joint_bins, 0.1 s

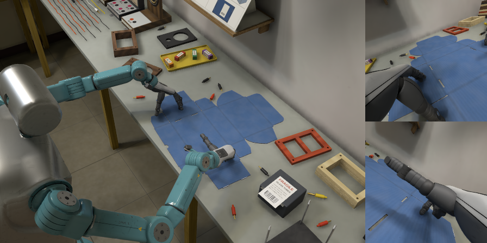R joints 63 24 -43 76 19 -52 46, 747 -177 793, 33 18 -93, 94 -10 32, 11, tips 123 19 42, 21 49 123, 5 40 64. L joints 76 28 -48 65 65 -65 27, 697 169 809, -15 -41 -90, -99 9 12, 96, tips 15 12 123, 21 -106 124, 5 -105 125. Torso joints 173. Base. Camera 96 -887 1969, 38 59 -71, 84 -54 -1

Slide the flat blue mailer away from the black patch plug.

128 128 128 128 128 128 128 30 128 128 128 128 128 128 128 128 128 128 128 128 127 128 128 128 255 128 128 128 128 128 128 128 127 128 128 128 128 128
